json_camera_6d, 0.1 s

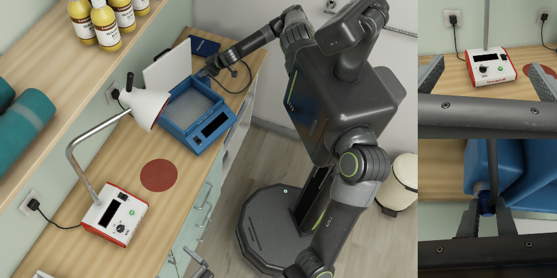R -34 -313 1762, -64 23 73, -30 81 -51, 20. L -109 385 1149, -75 -52 42, 66 -60 45, 110. Camera 1425, 0 -54 -84
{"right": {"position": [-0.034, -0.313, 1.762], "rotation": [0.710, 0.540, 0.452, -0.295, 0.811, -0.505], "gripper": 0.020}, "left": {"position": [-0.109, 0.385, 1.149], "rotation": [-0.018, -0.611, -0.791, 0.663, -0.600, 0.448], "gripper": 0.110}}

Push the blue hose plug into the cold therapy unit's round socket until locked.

{"right": {"position": [-0.034, -0.308, 1.767], "rotation": [0.725, 0.541, 0.426, -0.298, 0.804, -0.515], "gripper": 0.000}, "left": {"position": [-0.111, 0.384, 1.150], "rotation": [-0.019, -0.613, -0.790, 0.663, -0.599, 0.449], "gripper": 0.110}}
